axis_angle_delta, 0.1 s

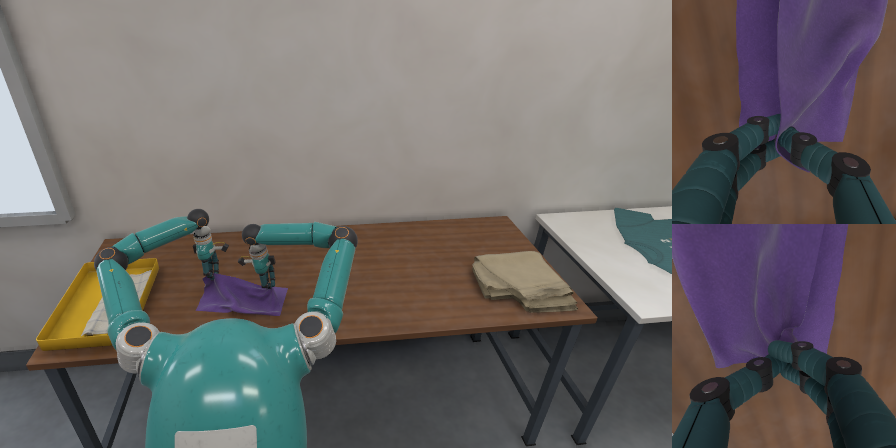R 491 -84 876, 11 -14 -98, 98 -14 13, 0, tips 0 -6 144, 12 -5 143, -12 4 148. L 547 125 885, -7 -7 -100, -99 15 6, 0, tips 0 3 145, 12 -4 148, -12 -4 146. Base. Camera -756 -212 1877, 85 -8 -52, -9 -100 0

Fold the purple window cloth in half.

right position: -0.1 0.2 -0.3; rotation: -0.67 -0.73 -0.11 5.8; thumb: 0.0 2.3 -1.4; index: 0.0 -1.0 -0.6; middle: 0.0 -2.3 -1.3
left position: 0.7 0.0 -0.6; rotation: 0.36 0.28 -0.89 1.1; thumb: 0.0 -2.6 -1.7; index: 0.0 2.3 -1.3; middle: 0.0 2.0 -1.1
base: 0.0 0.0 0.0
